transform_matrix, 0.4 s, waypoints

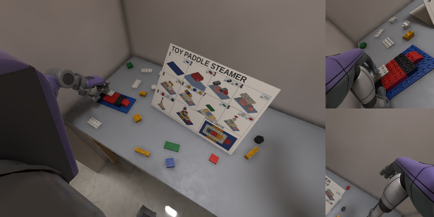R 494 -192 599, 0 0 -100, 100 0 0, 96, tips 15 -12 123, 21 106 124, 4 106 125, -13 107 122. L 390 526 52, 0 0 -100, -100 -3 0, 19, tips 17 -23 106, 17 -71 107, 6 -43 71, -10 -41 63. Base. Head 30 55. Camera 127 36 613, 50 29 -82, 50 -87 0
right matrix: -0.002 1.000 0.002 0.494 1.000 0.002 0.002 -0.192 0.002 0.002 -1.000 0.599; gripper: 0.096; thumb: 0.015 -0.012 0.123; index: 0.021 0.106 0.124; middle: 0.004 0.106 0.125; ring: -0.013 0.107 0.122
left matrix: 0.035 -0.999 0.002 0.390 -0.999 -0.035 0.004 0.526 -0.004 -0.002 -1.000 0.052; gripper: 0.019; thumb: 0.017 -0.023 0.106; index: 0.017 -0.071 0.107; middle: 0.006 -0.043 0.071; ring: -0.010 -0.041 0.063
base: 0.000 0.000 0.000
head: 0.524 0.959

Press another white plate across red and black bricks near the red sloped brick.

right matrix: -0.002 1.000 0.002 0.494 1.000 0.001 0.002 -0.192 0.002 0.002 -1.000 0.599
left matrix: -0.046 -0.999 0.003 0.268 -0.999 0.046 0.006 0.487 -0.006 -0.002 -1.000 0.039; gripper: 0.020; thumb: 0.017 -0.022 0.106; index: 0.017 -0.071 0.108; middle: 0.006 -0.044 0.075; ring: -0.010 -0.041 0.066
